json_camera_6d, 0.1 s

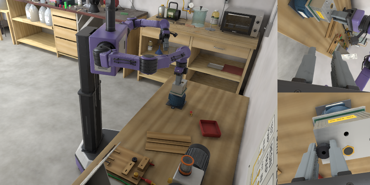R 265 -67 1529, -5 85 52, 49 -43 76, 23. L 202 -329 1683, 2 92 -39, 10 -39 -92, 30. Base. Camera 934, 6 -85 -53
{"right": {"position": [0.265, -0.067, 1.529], "rotation": [-0.870, -0.296, 0.395, 0.490, -0.434, 0.756], "gripper": 0.023}, "left": {"position": [0.202, -0.329, 1.683], "rotation": [0.995, 0.021, 0.101, 0.101, -0.385, -0.917], "gripper": 0.030}, "base": [0.000, 0.000, 0.000]}

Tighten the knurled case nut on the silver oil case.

{"right": {"position": [0.264, -0.067, 1.530], "rotation": [-0.430, -0.493, 0.756, 0.901, -0.187, 0.391], "gripper": 0.017}, "left": {"position": [0.202, -0.329, 1.683], "rotation": [0.995, 0.021, 0.101, 0.101, -0.385, -0.917], "gripper": 0.030}, "base": [0.000, 0.000, 0.000]}
